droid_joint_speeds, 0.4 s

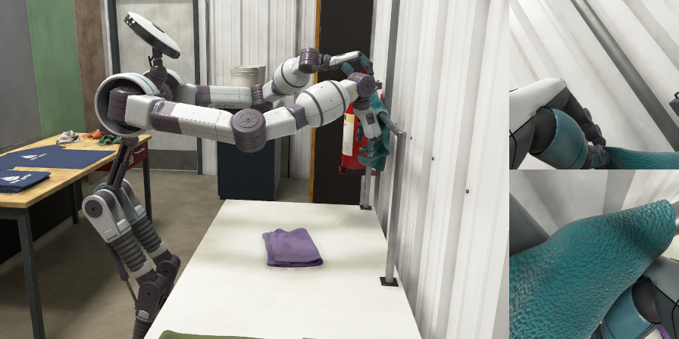R joints 102 12 -49 52 62 -100 90, 933 -13 1140, -21 66 -72, 50 -56 -66, 22, tips 22 37 153, 30 79 155, 6 79 154. L joints 105 33 -60 95 15 -65 58, 953 109 1384, 74 1 -67, -67 -1 -74, 0, tips 26 -44 155, 31 -65 155, 6 -59 151. Torso joints 485. Base. Camera 756 -1805 1502, -13 96 -26, 99 14 0

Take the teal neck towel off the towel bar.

[-0.03, 0.04, 0.01, 0.09, 0.01, -0.02, 0.03, 0.74, -0.004, -0.004, -0.001, 0.000, 0.000, 0.000, 0.000, 0.005, -0.001, 0.00, 0.00, 0.00, 0.00, 0.00, 0.00, 0.00, 1.00, 0.000, 0.000, 0.000, 0.000, 0.000, 0.000, 0.000, 0.000, 0.000, 0.000, 0.000, 0.000, 0.000]
